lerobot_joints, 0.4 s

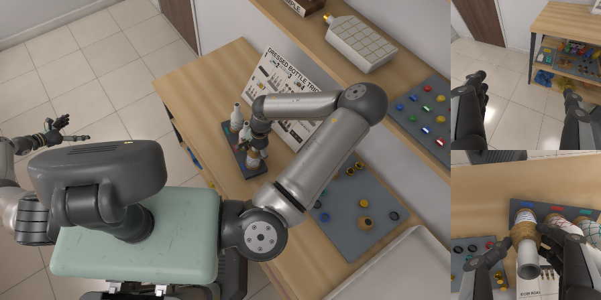R joints -62 138 37 121 -50 1 124, 445 -254 180, 3 1 -100, 81 59 3, 47, tips 0 -32 145, 23 25 146, 0 33 147, -23 25 146. L joints 19 57 -13 43 -58 28 101, 565 577 92, 69 -46 -56, -58 -81 -6, 126, tips 0 76 145, 23 -74 146, 0 -73 147, -23 -74 147. Torso joints 825. Base. Camera -25 -183 1155, 43 5 -90, 5 -100 -3
{"right_j1.pos": -62.0, "right_j2.pos": 138.4, "right_j3.pos": 37.0, "right_j4.pos": 120.8, "right_j5.pos": -50.0, "right_j6.pos": 0.7, "right_j7.pos": 124.3, "right_grip.pos": 38, "right_thumb_x.pos": 0.0, "right_thumb_y.pos": -32.2, "right_thumb_z.pos": 145.0, "right_index_x.pos": 23.0, "right_index_y.pos": 24.8, "right_index_z.pos": 145.7, "right_middle_x.pos": 0.0, "right_middle_y.pos": 33.0, "right_middle_z.pos": 147.2, "right_ring_x.pos": -23.0, "right_ring_y.pos": 24.8, "right_ring_z.pos": 146.2, "left_j1.pos": 18.7, "left_j2.pos": 57.4, "left_j3.pos": -13.5, "left_j4.pos": 43.0, "left_j5.pos": -57.7, "left_j6.pos": 28.2, "left_j7.pos": 100.6, "left_grip.pos": 100, "left_thumb_x.pos": 0.0, "left_thumb_y.pos": 75.5, "left_thumb_z.pos": 145.1, "left_index_x.pos": 23.0, "left_index_y.pos": -73.9, "left_index_z.pos": 146.5, "left_middle_x.pos": 0.0, "left_middle_y.pos": -73.3, "left_middle_z.pos": 147.0, "left_ring_x.pos": -23.0, "left_ring_y.pos": -74.5, "left_ring_z.pos": 146.5, "t1.pos": 825.5, "forward.pos": 0.0, "left.pos": 0.0, "turn_left.pos": 0.0}

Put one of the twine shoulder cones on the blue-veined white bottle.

{"right_j1.pos": -64.7, "right_j2.pos": 139.1, "right_j3.pos": 36.4, "right_j4.pos": 119.5, "right_j5.pos": -48.1, "right_j6.pos": -1.3, "right_j7.pos": 123.6, "right_grip.pos": 39, "right_thumb_x.pos": 0.0, "right_thumb_y.pos": -33.2, "right_thumb_z.pos": 145.0, "right_index_x.pos": 23.0, "right_index_y.pos": 25.8, "right_index_z.pos": 145.7, "right_middle_x.pos": 0.0, "right_middle_y.pos": 34.0, "right_middle_z.pos": 147.2, "right_ring_x.pos": -23.0, "right_ring_y.pos": 25.8, "right_ring_z.pos": 146.1, "left_j1.pos": 18.7, "left_j2.pos": 57.4, "left_j3.pos": -13.5, "left_j4.pos": 43.0, "left_j5.pos": -57.7, "left_j6.pos": 28.2, "left_j7.pos": 100.6, "left_grip.pos": 100, "left_thumb_x.pos": 0.0, "left_thumb_y.pos": 75.5, "left_thumb_z.pos": 145.3, "left_index_x.pos": 23.0, "left_index_y.pos": -73.9, "left_index_z.pos": 146.8, "left_middle_x.pos": 0.0, "left_middle_y.pos": -73.3, "left_middle_z.pos": 147.2, "left_ring_x.pos": -23.0, "left_ring_y.pos": -74.1, "left_ring_z.pos": 146.7, "t1.pos": 825.4, "forward.pos": 0.0, "left.pos": 0.0, "turn_left.pos": 0.0}
